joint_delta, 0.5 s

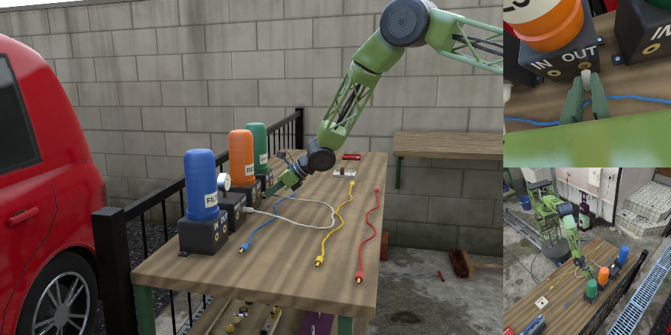R joints 8 64 87 -41 -26 24, 1139 -89 43, 76 18 -63, 23 -97 0, 13. Torso joints 778. Base. Camera 448 1116 492, 51 -82 -24, -85 -52 -3

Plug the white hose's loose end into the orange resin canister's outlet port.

R495514462494509513487 B500500500
